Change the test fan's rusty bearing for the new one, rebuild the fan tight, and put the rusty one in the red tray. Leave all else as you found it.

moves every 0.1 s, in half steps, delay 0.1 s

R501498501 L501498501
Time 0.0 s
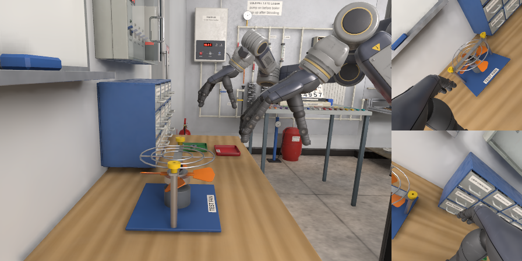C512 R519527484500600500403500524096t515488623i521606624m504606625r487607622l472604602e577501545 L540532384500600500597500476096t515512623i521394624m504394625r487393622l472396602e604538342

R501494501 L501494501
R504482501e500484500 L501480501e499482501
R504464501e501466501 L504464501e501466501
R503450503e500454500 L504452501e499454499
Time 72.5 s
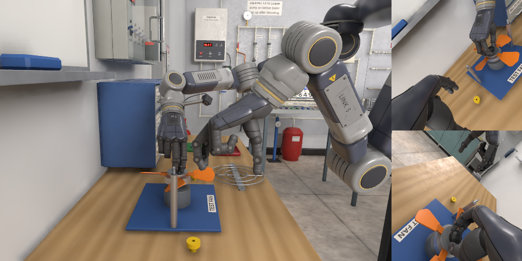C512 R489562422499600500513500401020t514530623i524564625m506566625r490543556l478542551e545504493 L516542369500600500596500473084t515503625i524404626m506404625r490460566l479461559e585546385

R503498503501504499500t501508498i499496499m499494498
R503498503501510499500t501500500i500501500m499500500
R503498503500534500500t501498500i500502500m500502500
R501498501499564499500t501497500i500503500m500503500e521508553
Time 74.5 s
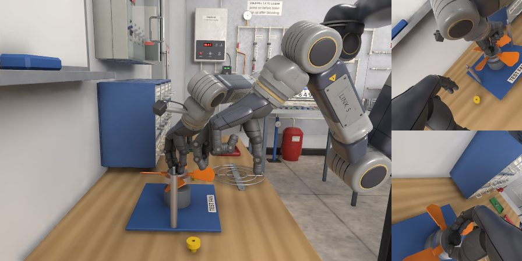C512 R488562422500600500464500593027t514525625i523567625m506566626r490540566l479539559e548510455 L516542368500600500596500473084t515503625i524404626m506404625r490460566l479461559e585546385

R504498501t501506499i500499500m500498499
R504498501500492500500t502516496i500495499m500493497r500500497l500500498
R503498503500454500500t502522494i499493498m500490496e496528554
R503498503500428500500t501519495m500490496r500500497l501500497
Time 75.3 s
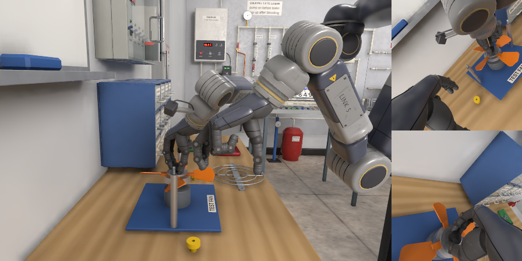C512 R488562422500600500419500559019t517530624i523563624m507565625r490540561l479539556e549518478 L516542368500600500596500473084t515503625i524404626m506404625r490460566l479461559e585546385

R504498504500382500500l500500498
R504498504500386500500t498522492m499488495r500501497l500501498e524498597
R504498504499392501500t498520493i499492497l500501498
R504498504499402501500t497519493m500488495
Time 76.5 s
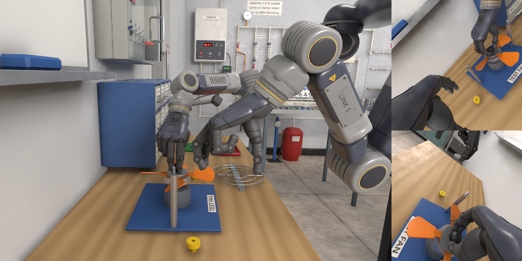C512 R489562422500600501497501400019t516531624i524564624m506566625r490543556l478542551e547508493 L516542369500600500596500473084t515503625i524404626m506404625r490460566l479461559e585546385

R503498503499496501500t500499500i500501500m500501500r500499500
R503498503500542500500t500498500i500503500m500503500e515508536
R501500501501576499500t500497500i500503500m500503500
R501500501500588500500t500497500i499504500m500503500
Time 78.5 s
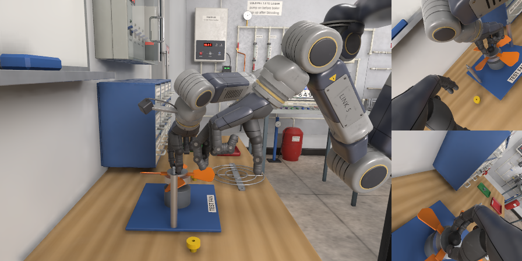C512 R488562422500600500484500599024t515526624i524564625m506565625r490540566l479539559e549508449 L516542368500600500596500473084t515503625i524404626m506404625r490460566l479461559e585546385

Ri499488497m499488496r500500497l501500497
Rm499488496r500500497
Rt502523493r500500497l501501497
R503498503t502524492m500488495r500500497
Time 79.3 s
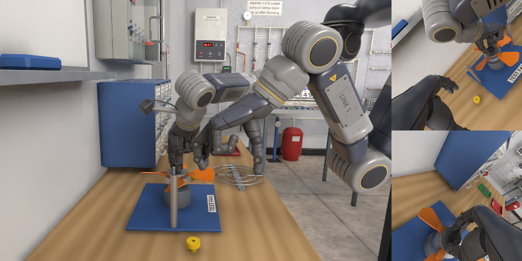C512 R488562422500600500461500592019t516529624i524562625m506564625r491540559l479540553e550515459 L516542368500600500596500473084t515503625i524404626m506404625r490460566l479461559e585546385

R503500503500396500500t501517495i499493498m499492497
R504500501500386500500t500517495l500501499e522538614
R504498501500382500500t500519494i499492498m500491497r499501499l500501499
R506500503500382500500e528518604
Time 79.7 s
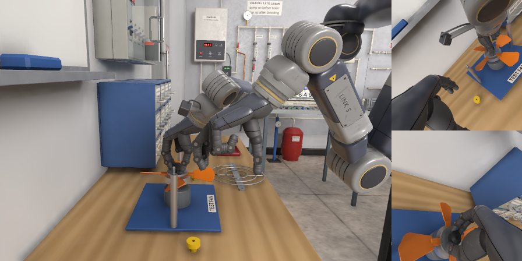C512 R488562422500600500407500537020t517529624i524563625m506564625r491541557l479541552e554524482 L516542368500600500596500473084t515503625i524404626m506404625r490460566l479461559e585546385

R504500504500384500500
R504500504499390499500t499517495i498490497r500502499
R504500504499400499500e506482555
R504500504499408499500t498515496i499490497
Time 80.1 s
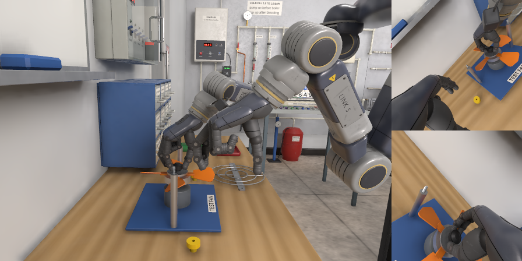C512 R489561422500600501410500456020t517530624i523564625m506565625r490542556l478542551e558523498 L516542369500600500596500473084t515503625i524404626m506404625r490460566l479461559e585546385

R504500504499410499500t499514496
R503500506499412499500t499514496i499491497m500490496
R502500504500412500500t500513496
R502500504500408500500t500512496i498492497m500490496
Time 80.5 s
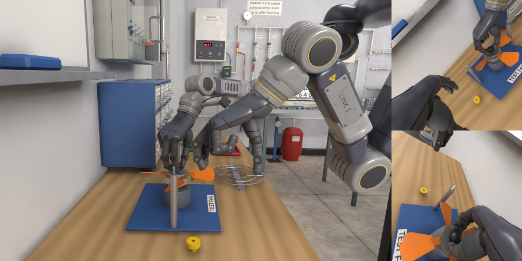C512 R489561422499600500457500410020t515530624i524564625m506565626r490543556l478542551e554517498 L516542369500600500596500473084t515503625i524404626m506404625r490460566l479461559e585546385

R500500506500406497500t500511497i499493498m500491497
R502498504500434497500t500505499i500497499m500496499
R503498503499478499500t500500501i501500500m500501500
R502500504500528500500t500499500i500502500m500502500e511510524
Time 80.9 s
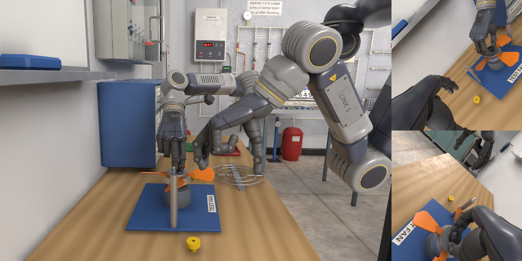C512 R489561422499600500510500401021t515528624i524564625m506565625r490543556l478542551e547511490 L516542368500600500596500473084t515503625i524404626m506404625r490460566l479461559e585546385

R502500504501572499500t500498499i500503500m500503500
R504500501500592500500t500496499i500504500m500503500e546552541
R501500499499598501500t500496500i500505500m500503499r500499502l500499502e553568511
R499498499499598501500t500497500i499505500r500498506l500498505
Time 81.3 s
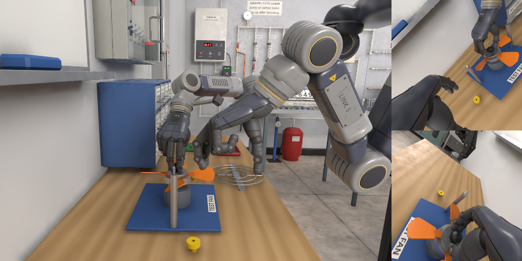C512 R489562423500600501460500409029t515526624i524568625m506571626r490543556l478541551e557522497 L516542369500600500596500473084t515503625i524404626m506404625r490460566l479461559e585546385

R499496499500596500500i499503500r500499505l500499504
R500498500500594500500t500499500i500501500m500499500r500499503
R501500499500598500500i500499500r500500502l500500502
R500500497500606500500r500500502
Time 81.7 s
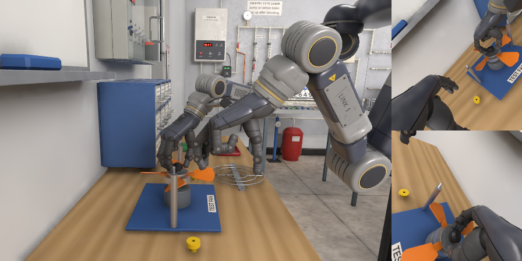C512 R489562423500600500409500458033t515524624i524571625m506571625r490541561l478540555e561528493 L516542369500600500596500473084t515503625i524404626m506404625r490460566l479461559e585546385

R499498499501612501500r500500502
R497500500503616500500r500500502l501500502e466480408
R499498499501620499500r500500502
R500498500501620499500r500500502
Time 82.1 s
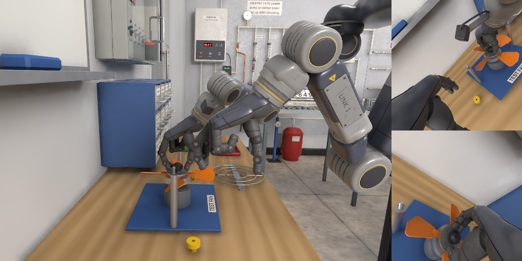C512 R488562422500600499408500539032t514523624i524570625m506571625r490541564l478540558e555526474 L516542369500600500596500473084t515503625i524404626m506404625r490460566l479461559e585546385

R501498501503614500500t501503500i500496500m500496500r500499502l500499502
R503496500503600500500
R503496500500584500500t500500501i500496500m500495500
R504498501500564500500t500498500i500496500m500496500
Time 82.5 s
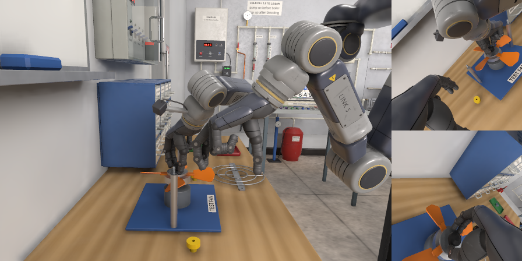C512 R488561422500600500464500593027t515525624i524567625m506567625r490540566l478539560e551514452 L516542368500600500596500473084t515503625i524404626m506404625r490460566l479461559e585546385

Rt501502500i500501500m500499500
R501498501500492500500t501512497i499496499m500496498r500500498l501501498
R501498501500454500500t502523494i499491497m499491496r500500497l501500497e501534551
R503498503500428500500t502523493i499489497m499490496r500500497l501500497
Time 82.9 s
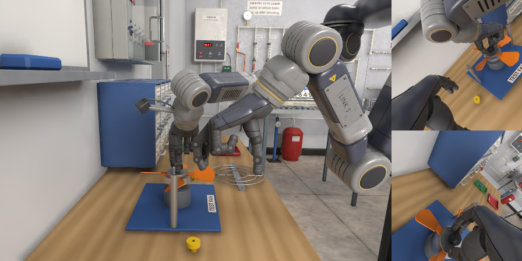C512 R488561422500600500475500597023t515527624i523564625m506565625r490540565l479539559e551514453 L516542368500600500596500473084t515503625i524404626m506404625r490460566l479461559e585546385

R503498503500412500500t502524492m500489495r500500497l501500497
R503498503500396500500t501525491i498490497m500488495r500500497
R503498503500384500500r500500497l500500498e526546610
R504500504500380500500r500500497l500500498
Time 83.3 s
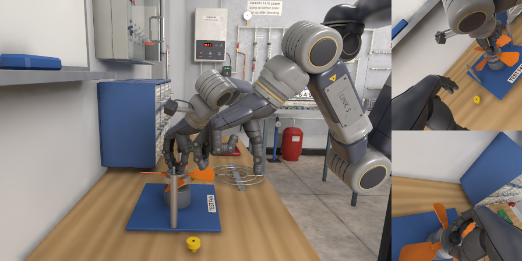C512 R488561422500600500419500559020t516528624i523563625m506564624r490540561l479539555e555525473 L516542368500600501596500473084t515503625i524404626m506404625r490460566l479461559e585546385

R504500504500380500500l500500498e531524601
R504498504500384500500i499489496r500501497l500501498
R504500504500388500500
R504500504499394501500e504486556
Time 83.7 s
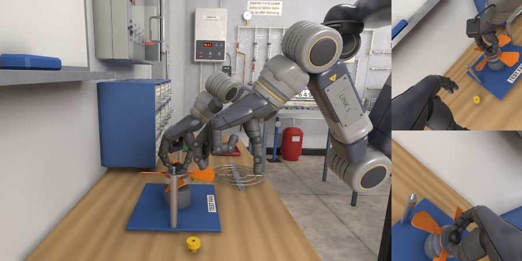C512 R489561422501600501403501476020t516529623i523564625m506564625r491540558l479540553e560528491 L516542369500600500596500473084t515503625i524404626m506404625r490460566l479461559e585546385

R504498504499400501500r499501499l500501499
R503498506500404500500
R503500506500404500500
R503500506500402500500t500523492r500501499l500501499
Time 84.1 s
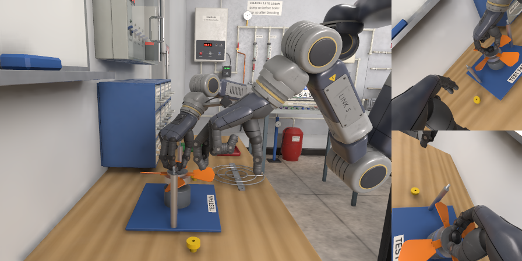C512 R489561422500600501444501417020t516530623i524564624m506565625r490541557l478541552e556522496 L516542369500600500596500473084t515503625i524404626m506404625r490460566l479461559e585546385

R502500507499400499500
R500498506499408499500
R502498504497444500500
R503498503499480501500
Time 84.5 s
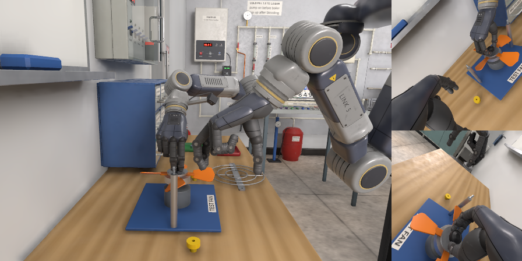C512 R489561422500600500508500400020t515530623i524564624m506565625r490542556l478542551e548513488 L516542368500600500596500473084t515503625i524404626m506404625r490460566l479461559e585546385

hold
hold
R501498501500502500500t501516495i499492498m500490496r500501500
R500498503501512499500t500505499i500498499m500497499r500501500
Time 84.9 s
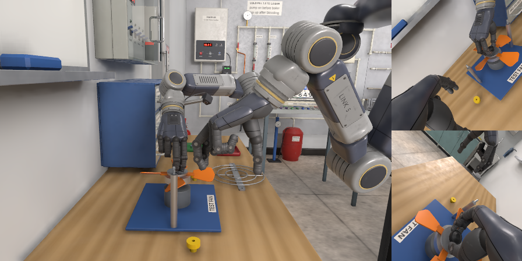C512 R489561422500600500512500401020t515530623i524564624m506565625r490542556l478542551e548513488 L516542369500600500596500473084t515503625i524404626m506404625r490460566l479461559e585546385

R503500503501550499500t500499500i500501500m500501500r500499500
R504500501500586500500t500498500i500502500m500502500r500499500e552564538
R503500500499602501500t501497500i500503500m500503500e563576518
R499498501499602501500t501496500i500504500
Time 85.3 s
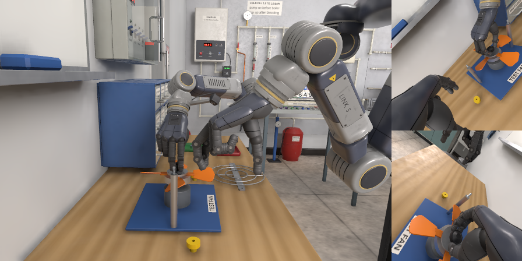C512 R489562423500600500468500405024t514528623i524566625m507569625r490542556l478542551e557525493 L516542369500600500596500473084t515503625i524404626m506404625r490460566l479461559e585546385

R499498501500600500500
R500498500500600500500
R500498497501600501500
R500500497503606500500
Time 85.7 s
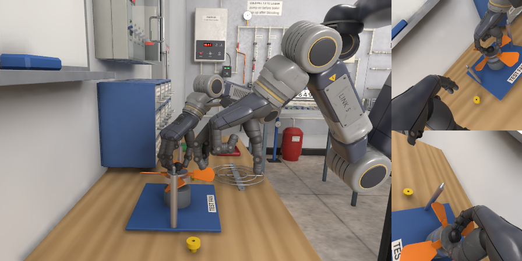C512 R489561423500600499412500452030t515525623i524569625m506570625r490542556l478542551e563532489 L516542369500600500596500473084t515503625i524404626m506404625r490460566l479461559e585546385

R500500497501612499500
R500500500500616500500t500499500r500500503l500498504
R500498500501618501500t500498501i500500501m500501500r500499503l500499503e462466409
R500498500503620500500i500501501r500499507l501498506
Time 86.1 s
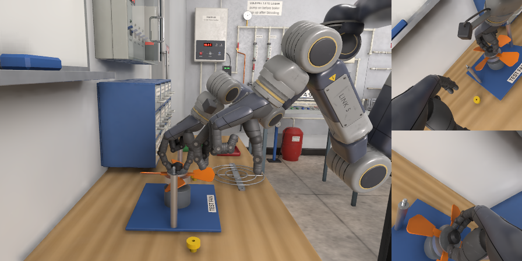C512 R488562422500600499406500533030t515524623i524569625m506570625r490541558l478541553e559529473 L516542369500600500596500473084t515503625i524404626m506404625r490460566l479461559e585546385

R500498500501618499500t500501501i500499501m500497500r500499508l501499506
R503498500501604499500t500505500i500495500m500495500l501499505
R503498500501588499500i500494500m500495500
R503498500500572500500t500501500i500497500m500498500
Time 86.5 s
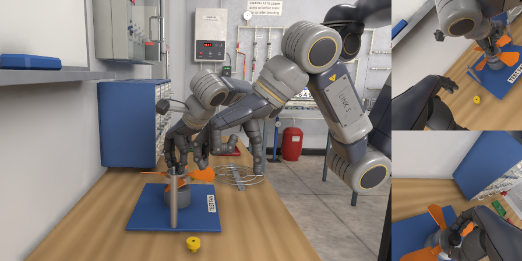C512 R488561422500600500459500591027t515525624i524567626m506567625r490540566l479539559e553517452 L516542368500600500596500473084t515503625i524404626m506404625r490460566l479461559e585546385

R504498501500542500500t501507498i499498499m500498499r500500499l500500499
R503498503500506500500t502516495i499494497m499494497r500500497l500500498
R502498504500464500500t502516496l501500497
R502496504501432501500t502516496i499493498m500494498r500500497e510558568
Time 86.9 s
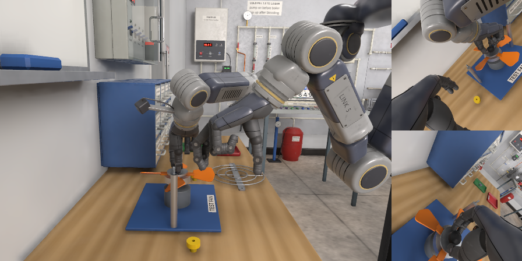C512 R488562422500600500479500598022t515528624i524565625m506565624r490540564l479539558e553515449 L516542368500600500596500473084t515503625i524404626m506404625r490460566l479461559e585546385

R503496503501416501500t502518495i499492498m500493498r500500497l501501497
R503498503500400500500t501521493i498490497m500492497r500500497
R503498503500386500500t501523491i498488496m500491496r500500497l500500498
R503498503500380500500t501524491m500491496r500500497l500500498e533546605
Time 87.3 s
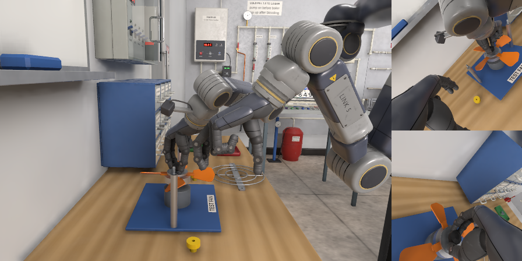C512 R488562422500600500423500564020t516529624i523565625m506564624r490540561l479540555e558528469 L516542368500600500596500473084t515503625i524404626m506404625r490460566l479461559e585546385

R503498503500380500500l500500498
R504498501500382500500r500501498l500501498
R506498503499384501500t500523491e519504573
R506498503499390501500
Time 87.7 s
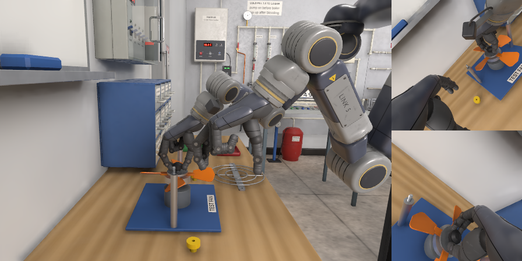C512 R489562422501600501402501482020t516530623i524565625m506564624r491541558l479540552e563532487 L516542369500600500596500473084t515503625i524404626m506404625r490460566l479461559e585546385

R504498504499396501500t500522492i498487496m500490496r499501499l500501499
R503498503500400500500
R503498503499400499500
R504498504499398499500i498486496r500501499
